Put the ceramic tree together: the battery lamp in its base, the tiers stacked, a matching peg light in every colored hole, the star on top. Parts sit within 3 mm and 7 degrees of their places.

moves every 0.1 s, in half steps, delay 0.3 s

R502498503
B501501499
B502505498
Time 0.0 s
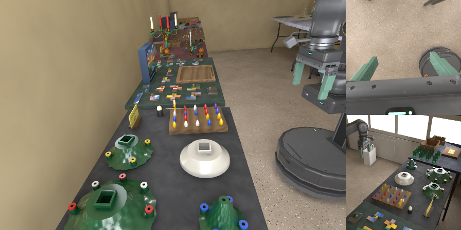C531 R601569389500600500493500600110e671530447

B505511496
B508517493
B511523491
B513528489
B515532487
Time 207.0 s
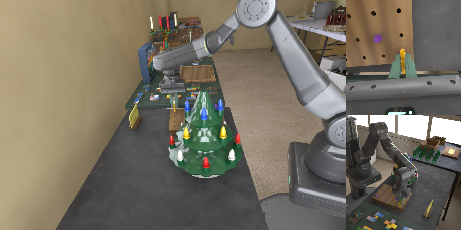C531 R493607451500600500400500503007e559507401

R512408462
R517408446500502500500
R520414432
R523420426500502500500
R526422422
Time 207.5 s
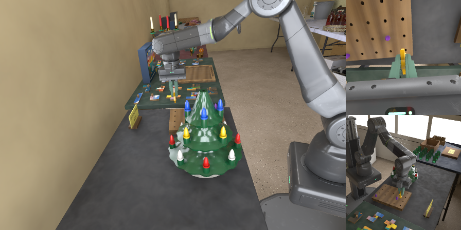C531 R495588446500600500400500504007e566500396

R526424422499502498500
R524424423499504498500
R524424423
R524422423500502500500
R524422423
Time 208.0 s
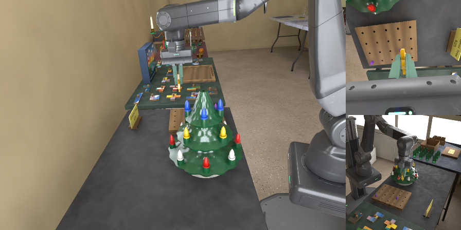C531 R501566426500600500400500506007e580490384

R526424422498502501500
R527428421
R526430419500502500500
R526436415499502498500
R527444409499502498500
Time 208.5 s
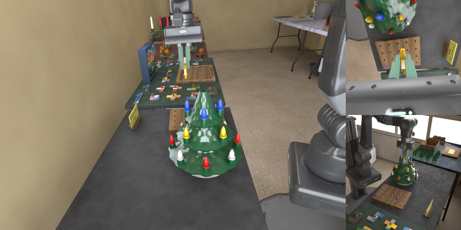C531 R508545404499600500400499508007e594484375

R528460411
R529478415498502501500
R520498437
R513510460
R505510481
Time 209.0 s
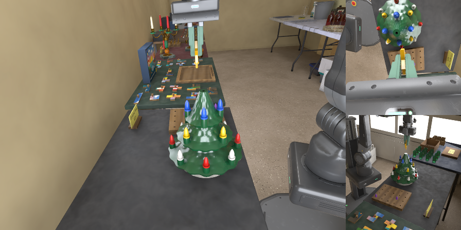C531 R515531378500600501401500510007e607481368

hold
R503500501
hold
hold
R501508502
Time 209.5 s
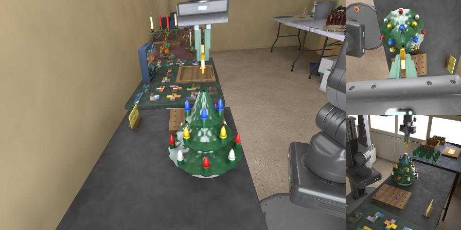C531 R517532373500600500401500510007e609481368

R501514502
hold
R503502501
hold
hold
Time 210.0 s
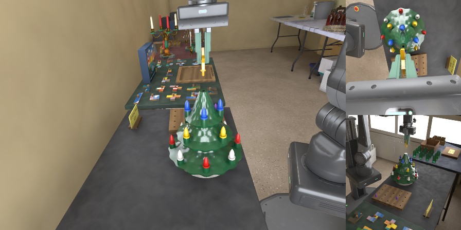C531 R517534373500600500401500510007e610481368

hold
hold
R501500502
hold
R501500502
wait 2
R501518502
R500538500
R500544500500502500500
R502540499
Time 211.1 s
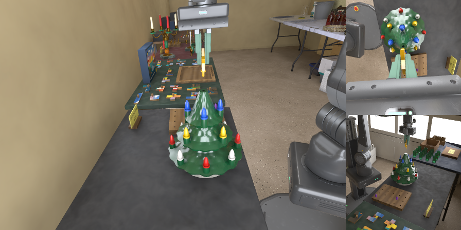C531 R517536373500600500401500510007e610481368

R502528499500500500500
R502518499
R501514502
R501514502
R503516501
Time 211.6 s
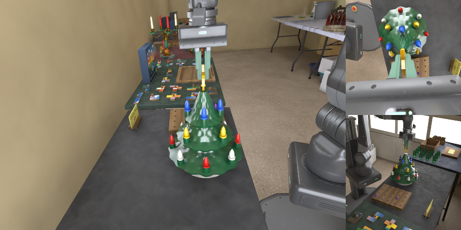C531 R517546373500600500401500511007e609481368

R503514501
R500508500
R500506500
R500502500
R500500500
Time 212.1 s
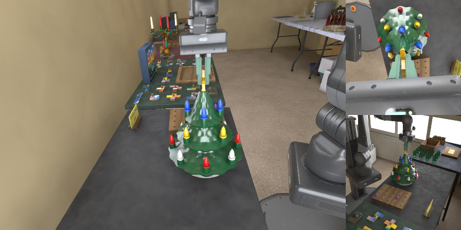C531 R517549373500600500401500511007e609481368

hold
hold
R501500502500500500532
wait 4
R502498499
R502482499
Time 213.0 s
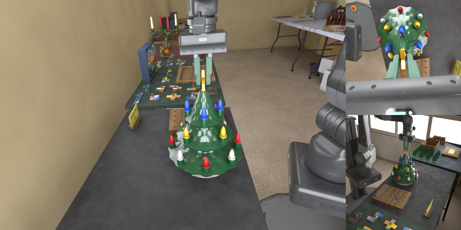C531 R517549373500600500401500511026e609481368

R501454502
R510432501
R523424500
R546432498
R569450499
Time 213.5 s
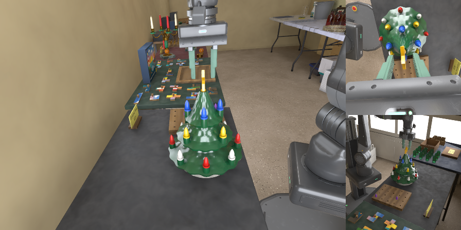C531 R517542373500600500401500511039e609481368

R573466498
R559480497
R534490498
hold
hold
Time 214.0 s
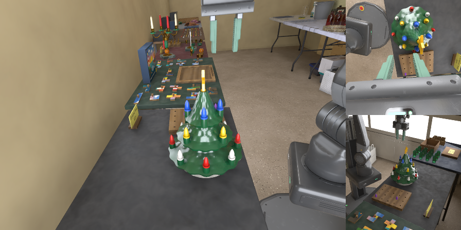C531 R532528372500600500401500511039e622480369

R500500500
hold
hold
hold
hold
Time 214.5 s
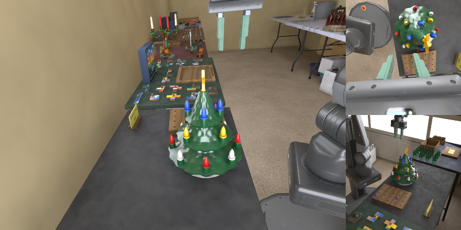C531 R535527372500600500401500511039e626480370

hold
hold
hold
hold
hold
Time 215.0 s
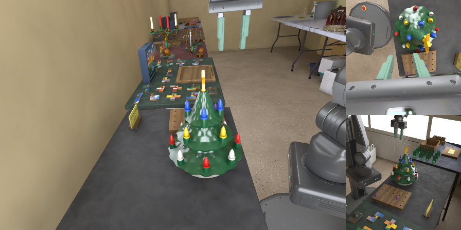C531 R535527372500600500401500511039e626480370

done
